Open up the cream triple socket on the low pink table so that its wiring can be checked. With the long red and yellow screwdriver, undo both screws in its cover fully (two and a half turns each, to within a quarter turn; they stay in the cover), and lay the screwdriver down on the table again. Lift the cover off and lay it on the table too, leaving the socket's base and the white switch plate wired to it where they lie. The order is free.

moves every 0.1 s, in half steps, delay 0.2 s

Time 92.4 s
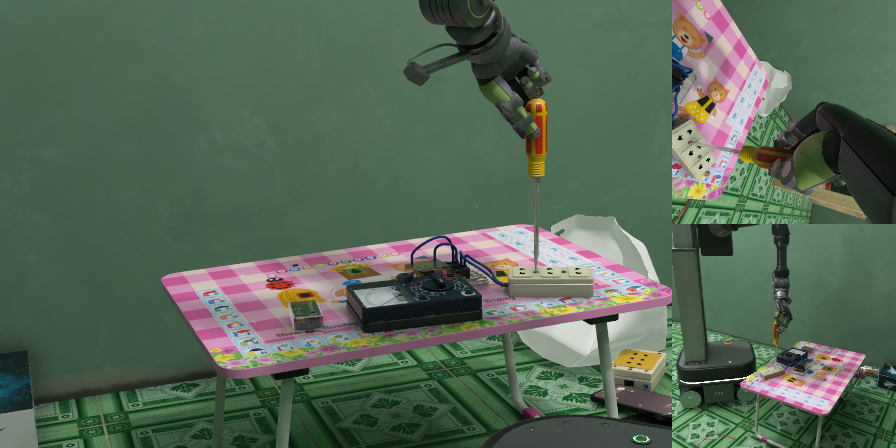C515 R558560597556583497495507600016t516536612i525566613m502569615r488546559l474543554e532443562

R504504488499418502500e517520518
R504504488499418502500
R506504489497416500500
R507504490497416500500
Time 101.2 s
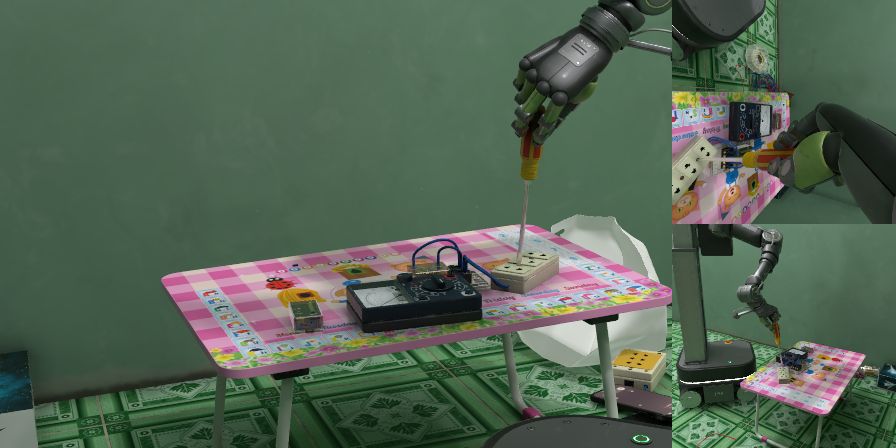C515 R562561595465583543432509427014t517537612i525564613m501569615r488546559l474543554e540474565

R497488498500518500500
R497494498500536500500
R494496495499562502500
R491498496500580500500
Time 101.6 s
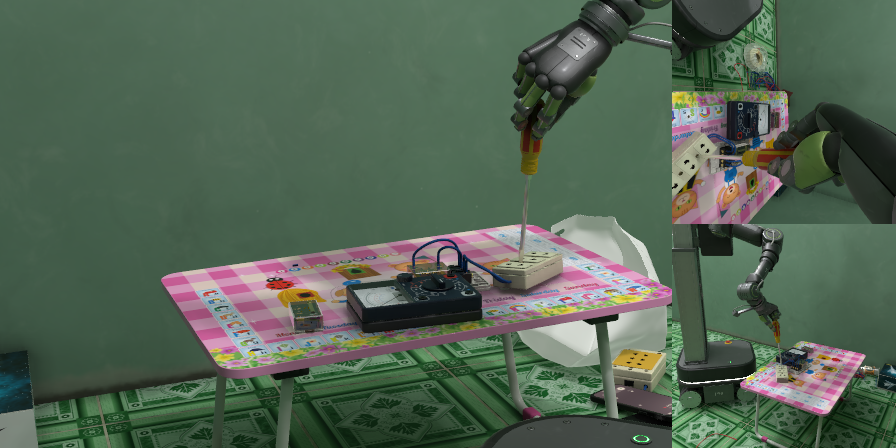C515 R561559595469584545426509433014t517537612i525564613m501569615r488546559l474543554e538471565

R489498494500590500500
R489498494500590500500
R490498497500590500500
R489498502500590500500
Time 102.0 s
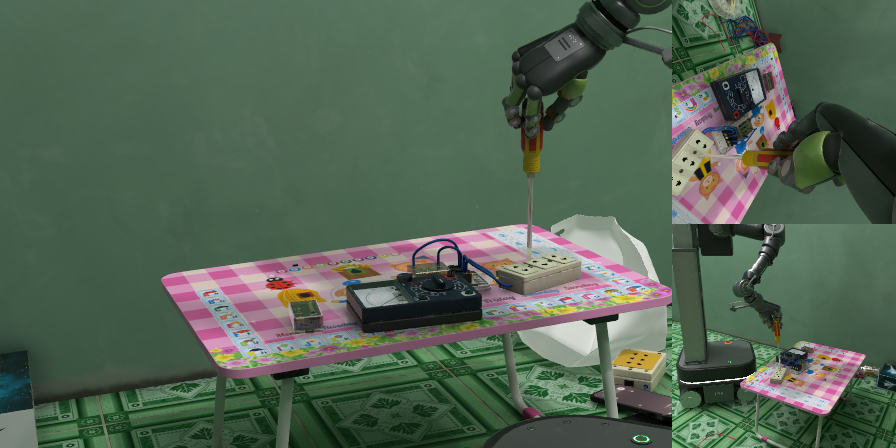C515 R560559595498584555402509483014t517537612i525564613m501569615r488546559l474543554e535460565

R489496504500590500500
R491496506501592498500
R492496507501590498500
R494498508501590498500
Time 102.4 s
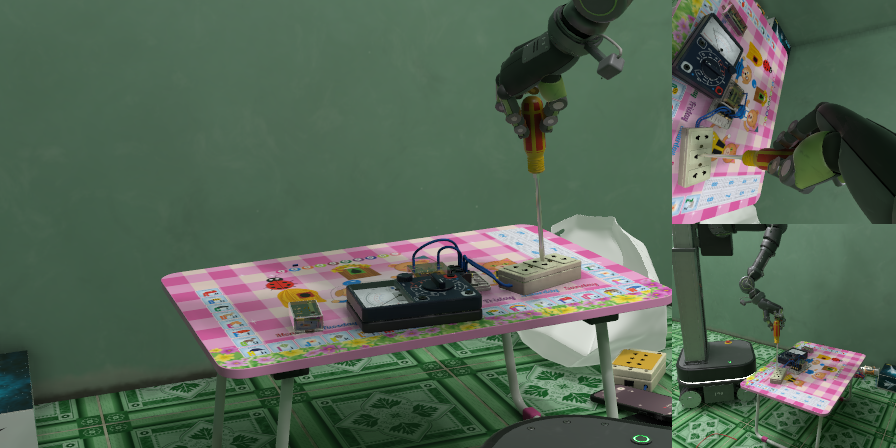C515 R559559595531584545411508545014t517537612i525564613m501569615r488546559l474543554e533448564

R496496509503590500500e484476478
R496496509503590500500e477482473
R496496509501586498500e480490477
R494498511500582500500e506492505
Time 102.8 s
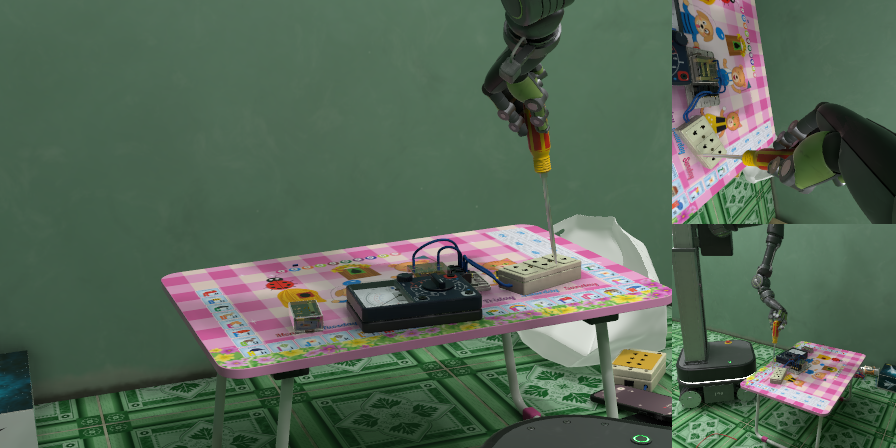C515 R559559596552583518456508589014t517537612i525564613m501569615r488546559l474543554e530442560

R496498512502582501500e546498542
R503498512500588500500e569504559
R508496509498592499500
R508496506498592499500
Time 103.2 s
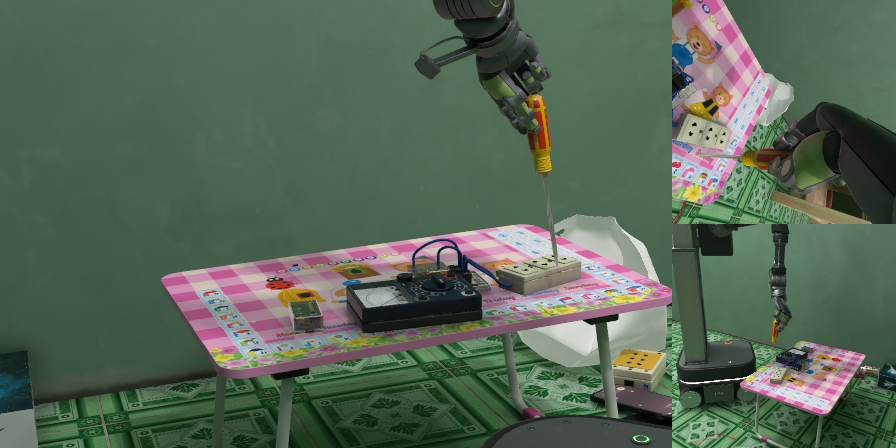C515 R558559597552584486514508599014t517537612i525564613m501569615r488546559l474543554e537441565

R508496503498578499500
R506498502500562500500
R504498501501536498500
hold
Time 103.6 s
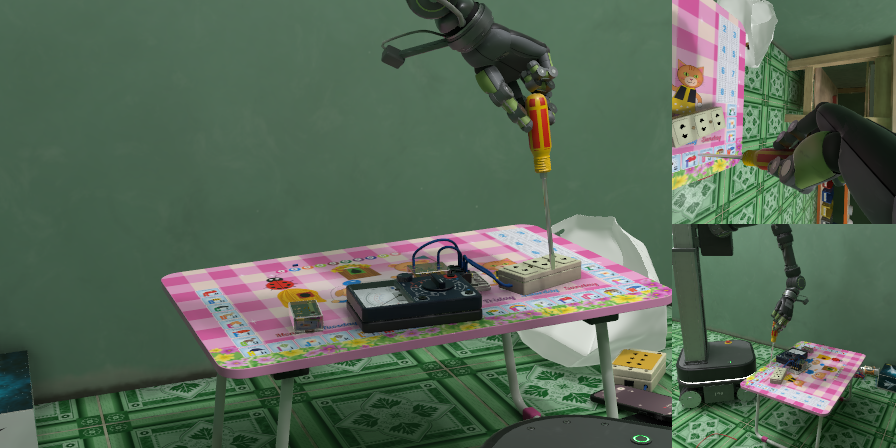C515 R559558598536583458566509574014t517537612i525564613m501569615r488546559l474543554e548446572

R500498500500502500500
hold
R501498498
hold
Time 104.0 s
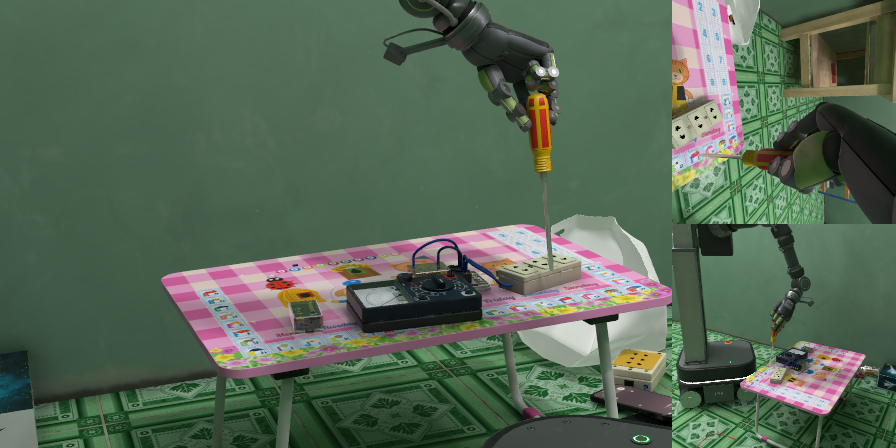C515 R559558598531583454574509566014t517537612i525564613m501569615r488546559l474543554e549447573

hold
R500474500
R502452507503498500500
R512442531513492500500
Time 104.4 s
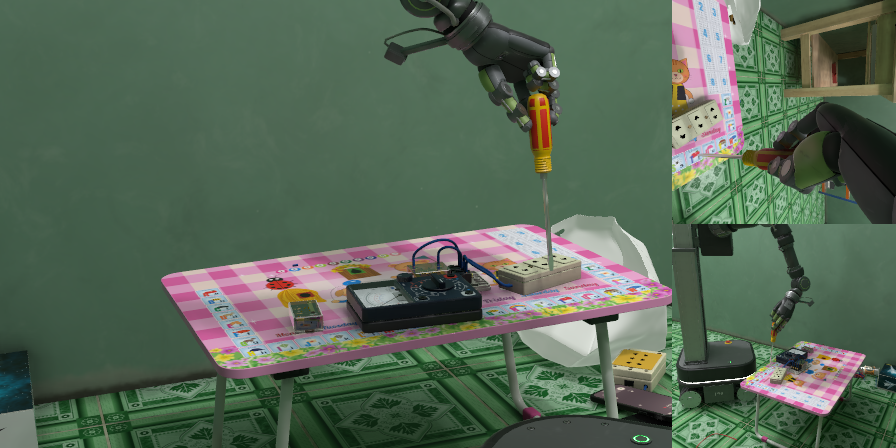C515 R559558598531583454574509566014t517537612i525564613m501569615r488546559l474543554e549446573

R527452557523486500500e500460490
R538470583533480499500
R541490595537478500500
R539504601542474504500
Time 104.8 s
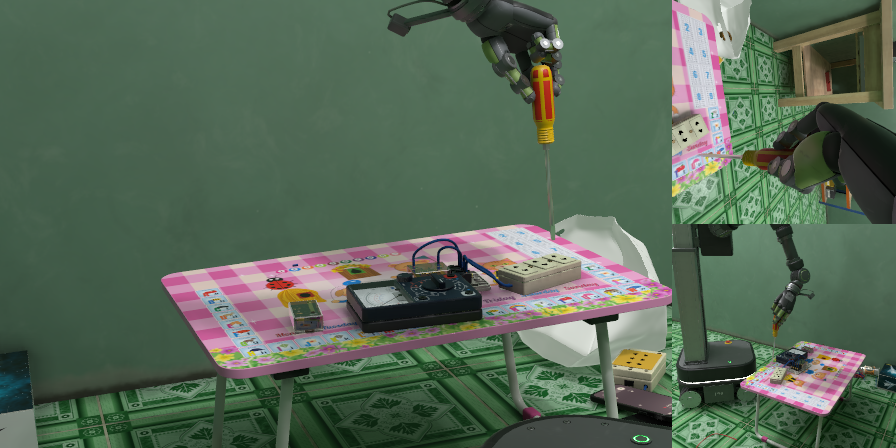C515 R563548607534588466570501572014t517537612i525564613m501569615r488546559l474543554e550438571

R532510604544472508500
R525512603546470515500
R516514602549468521500
R507514585543468527500
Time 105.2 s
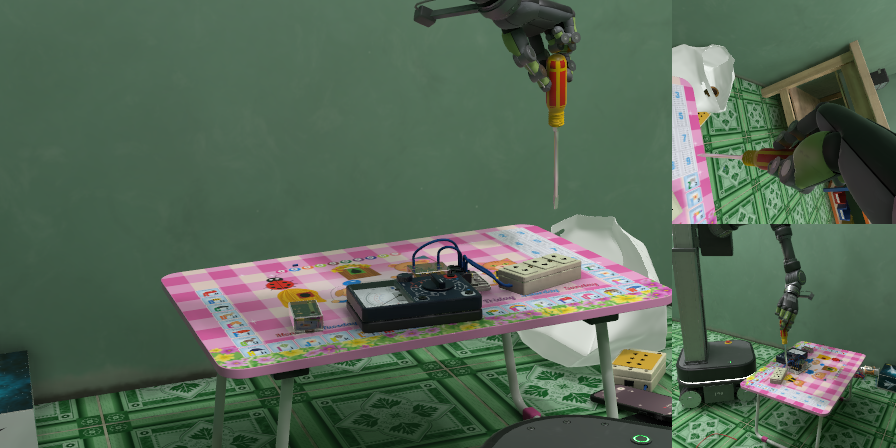C515 R570549629534594499556481581014t517537612i525564613m501569615r488546559l474543554e545443571

R498512566535470531500
R495508554531470535500
R491508546529470541500
R485510534524468548500
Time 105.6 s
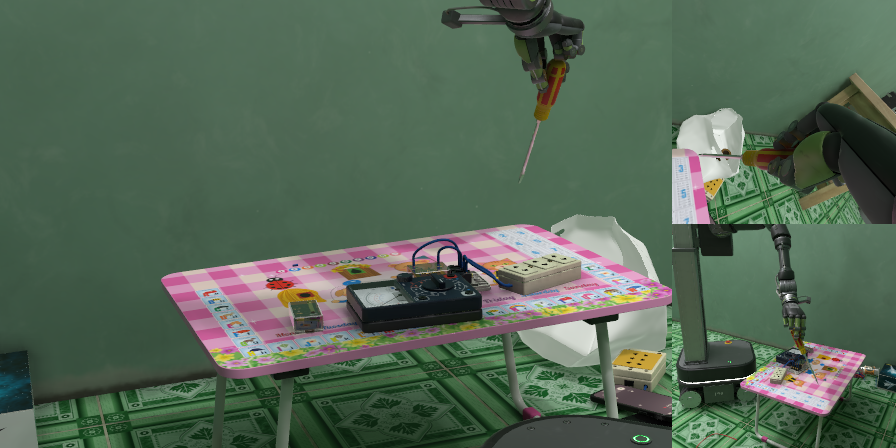C515 R571552646513595530543468584014t517537612i525564613m501569615r488546559l474543554e546452572

R480508520519466552500
R480508503512466554500
R482510487505466556500
R488510476501468553500
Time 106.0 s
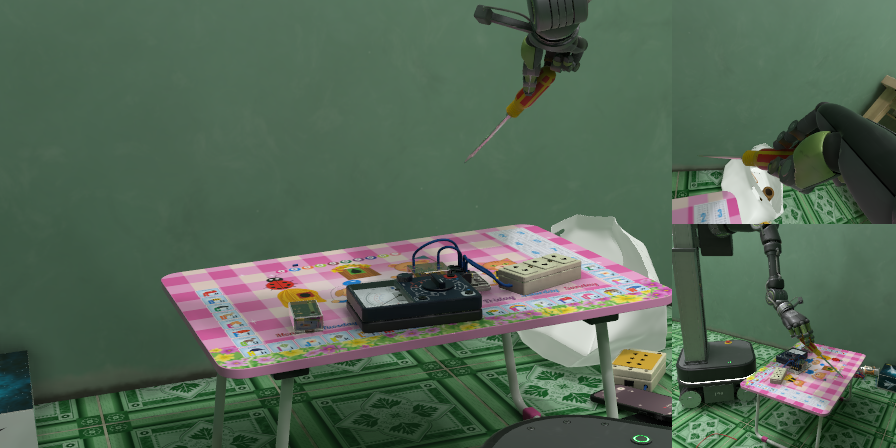C515 R567554653475587542535467588014t517537612i525564613m501569615r488546559l474543554e566456578

R491508471497472545500
R493506472494478535500
R494504478494484525500
R496502485495490516500
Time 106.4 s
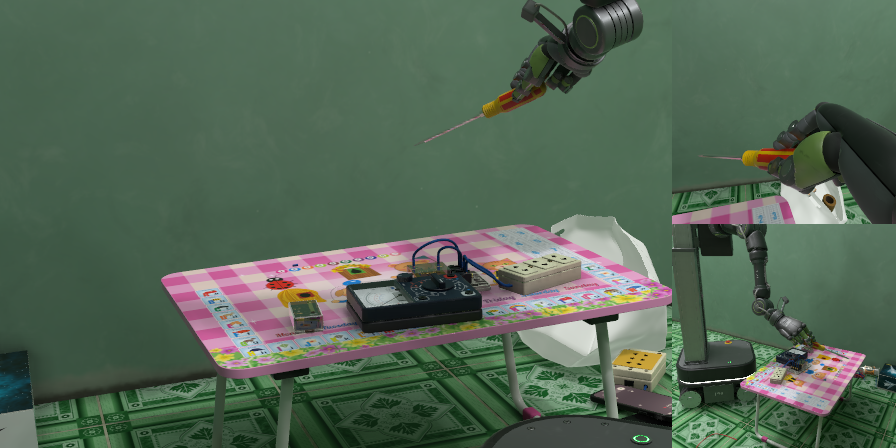C515 R564557648440573533525478594014t517537612i525564613m501569615r488546559l474543554e577463578

R498498493498494509500
hold
hold
hold
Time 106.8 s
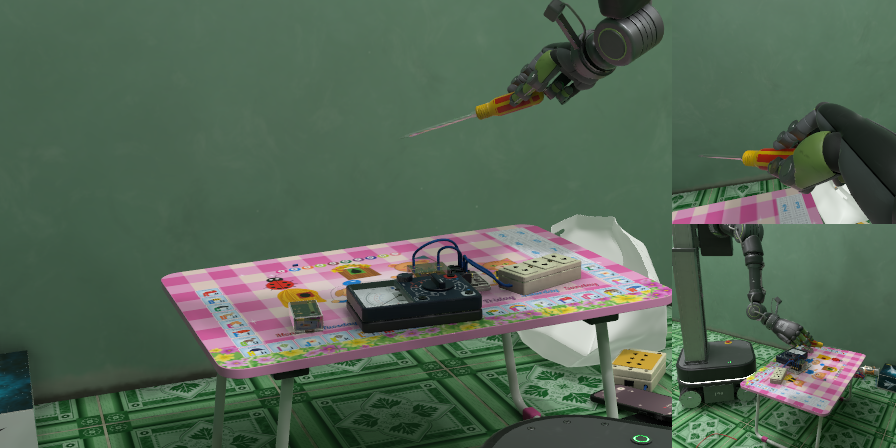C515 R563557645431567527521483596014t517537612i525564613m501569615r488546559l474543554e578465577

R500500497
R500510497e497514500
R498524499e497528500
R500540500e500542500
R500548500e498552499
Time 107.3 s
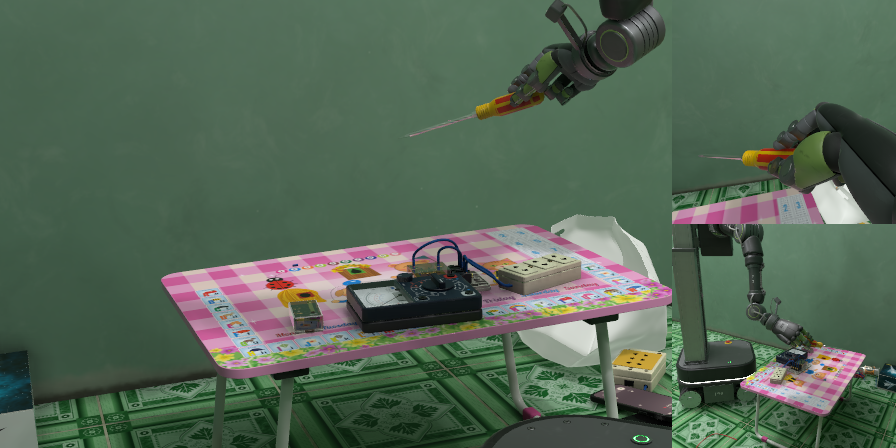C515 R563559645431567527521482596014t517537612i525564613m501569615r488546559l474543554e578468577

R501558498e497564498
R498554499e497560498
R498548499e498552499
R500540500e500544500
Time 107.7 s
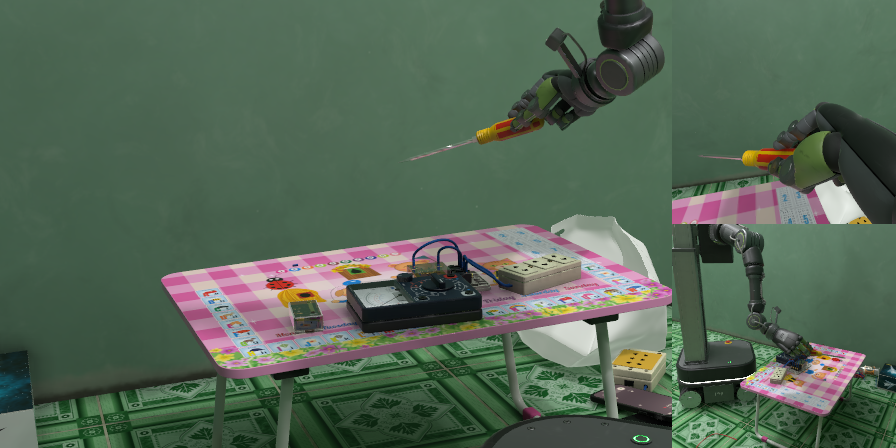C515 R563570645431567527521482596014t517537612i525564613m501569615r488546559l474543554e577479577

R501540498e500544500
R501540498e500544500
R500542497e500546500
R498542499e500546500
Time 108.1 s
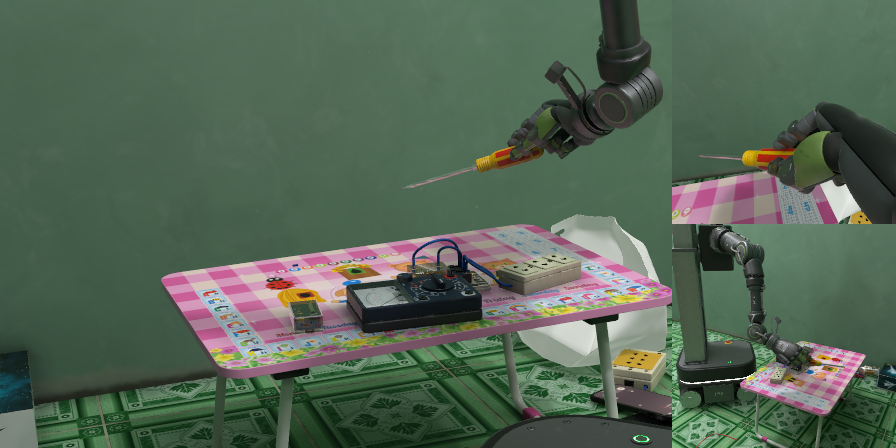C515 R563579645431567527521483596014t517537612i525564613m501569615r488546559l474543554e577488577

R500540500e502542501
R500540500e502544501
R501538498e503540502
R500528497e504530501
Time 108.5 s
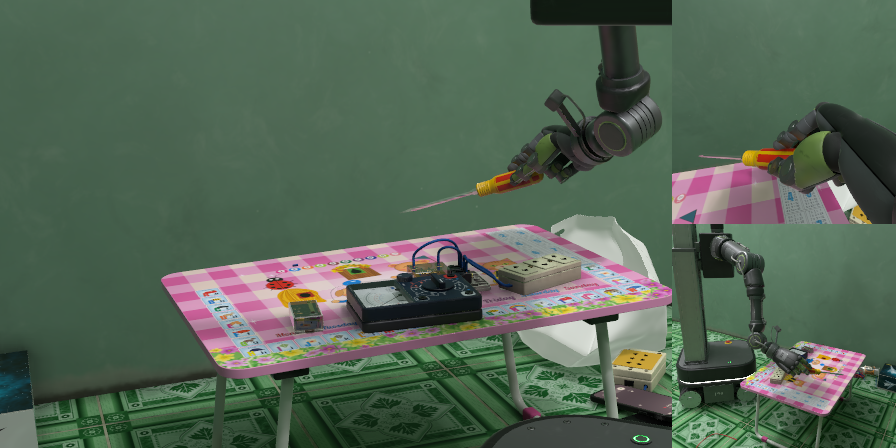C515 R563588645431567527521482596014t517537612i525564613m501569615r488546559l474543554e577497577

R500512500e504516501
hold
hold
R500498497
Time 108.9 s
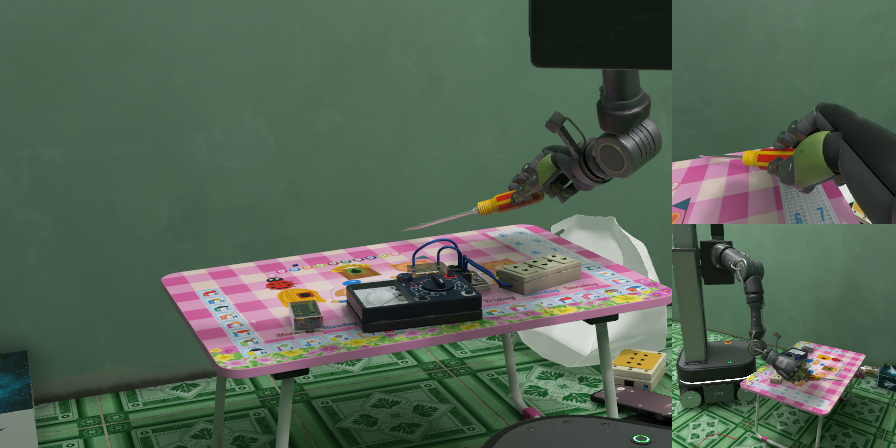C515 R563593646431567527521482596014t517537612i525564613m501569615r488546559l474543554e578501577

hold
hold
R505502494500496500500
R508506489500492500500
R511512486500490500500
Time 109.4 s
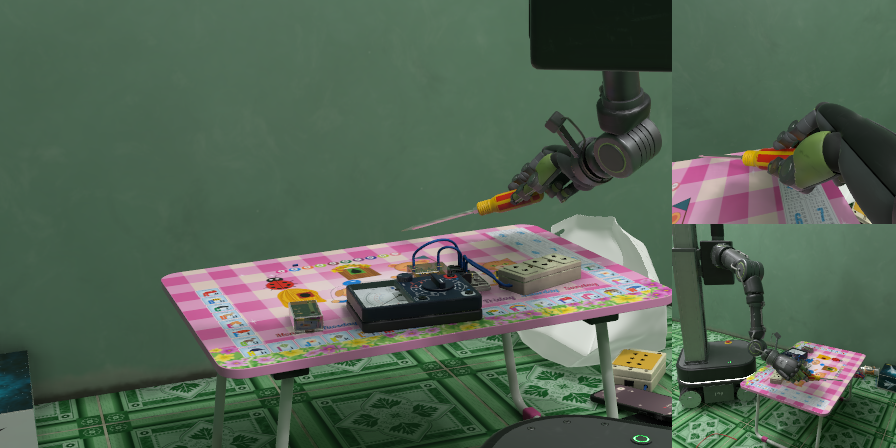C515 R563593645431567526520483596014t517537612i525564613m501569615r488546559l474543554e578501577

R507514488500492500500
R506518492500494500500
R505520496
R507520498
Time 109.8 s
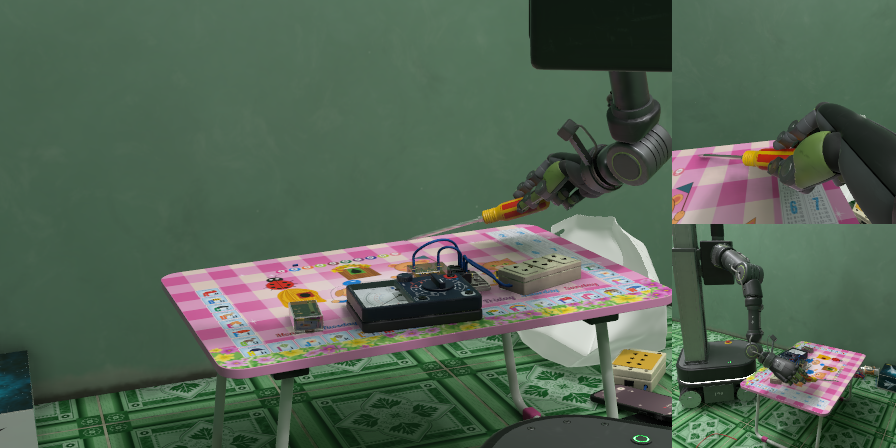C515 R565597643430567522514483597014t517537612i525564613m501569615r488546559l474543554e578506576

R505520496
R507522498
R505524496
R504522498
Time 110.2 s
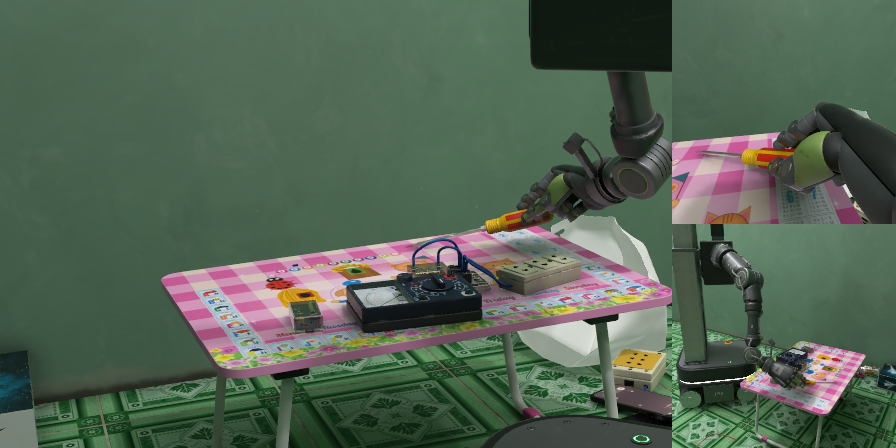C515 R566601642429567522514483597014t517537612i525564613m501569615r488546559l474543554e577512574

R504522498
R504522498
R502522497
R501514498
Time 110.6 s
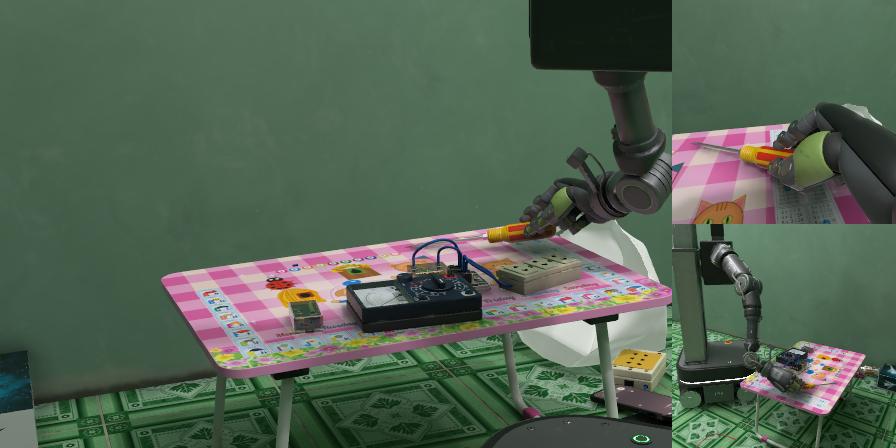C515 R567606642429567522514483597014t517537612i525564613m501570615r488546559l474543554e577519571

hold
hold
R500500500501500496500
hold
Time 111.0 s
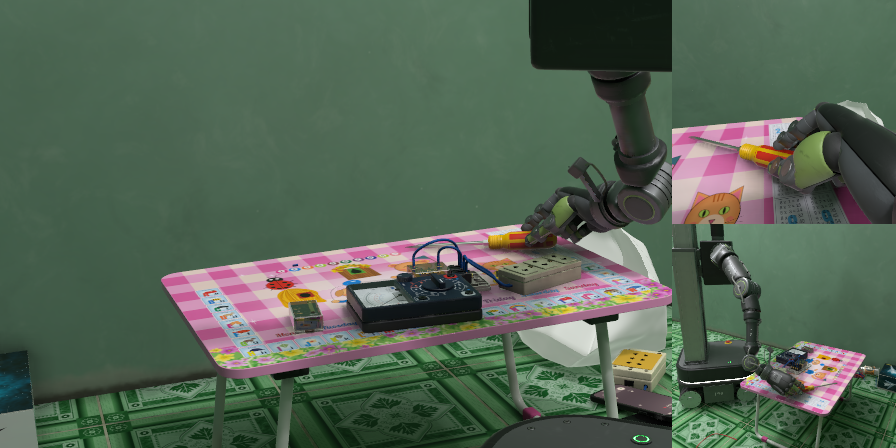C515 R567608642429567522514483597014t517537612i525564613m501570615r488546559l474543554e577521570

hold
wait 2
R498504499
R498506499
R500498500
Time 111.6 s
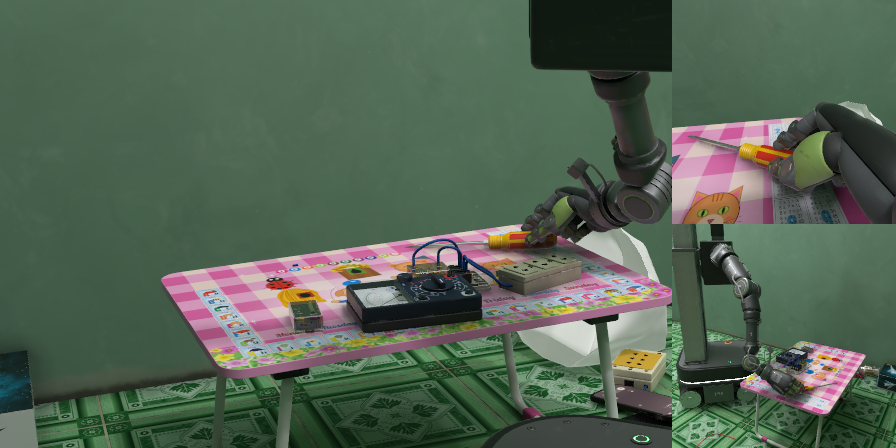C515 R567608642429567523514482597014t517537612i525564613m501570615r488546559l474543554e577521570

hold
hold
hold
hold
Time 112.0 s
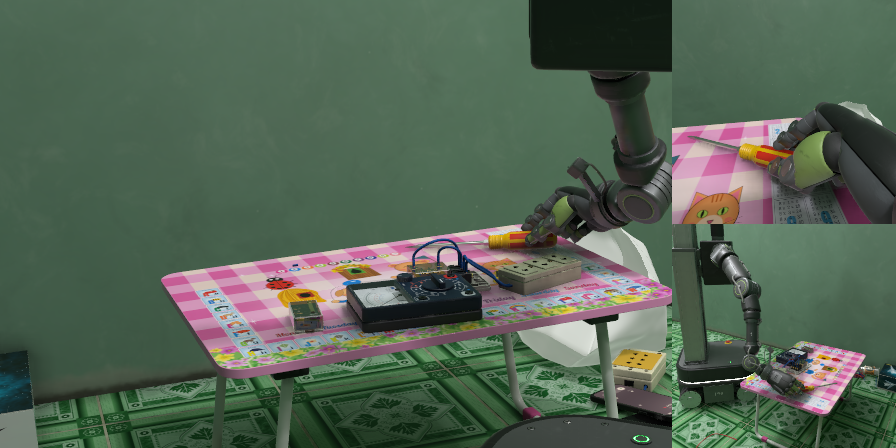C515 R567608642430567523514482597014t517537612i525564613m501570615r488546559l474543554e577521570

hold
hold
R498498499
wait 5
R500500500
R500502500
hold
hold
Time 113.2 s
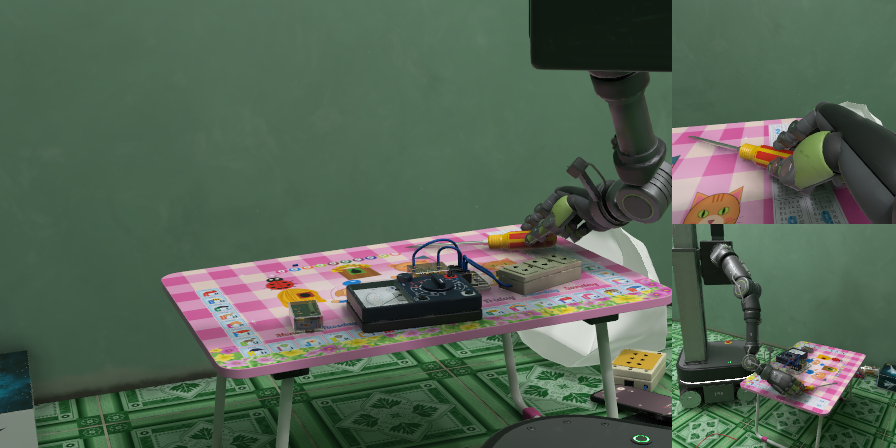C515 R567608642430567523514482597014t517537612i525564613m501570615r488546559l474543554e577521570

R498502499500500500500t503526487i498490497m503483493
R498506499t501509497i499496499m501494498
Rt500499500i500501500m500501500
Rt500499500i500501500m500501500
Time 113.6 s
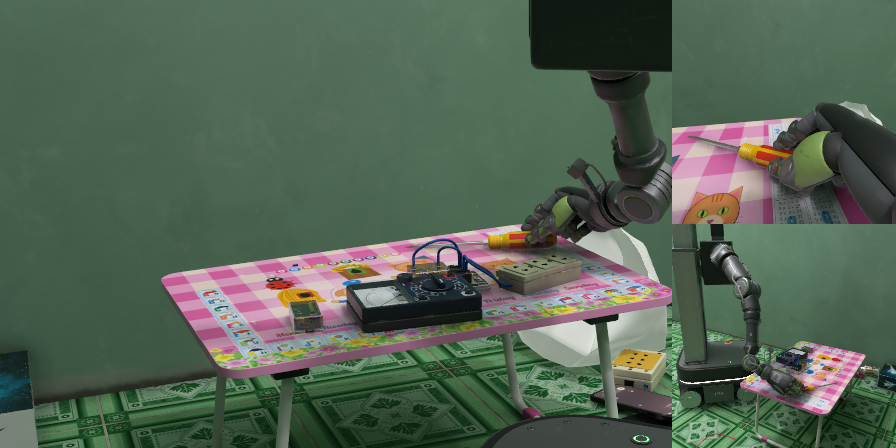C515 R567608642429567523514482597014t517536612i525564613m501570615r488546559l474543554e577522569

R497502498498500499500t500499500i500502501m500501500
R497502498t499498500i500502501m500502500
Rt499493500i500505500m500505499r500500501l500500501
Rt499487500i500510500m503508499r500500502
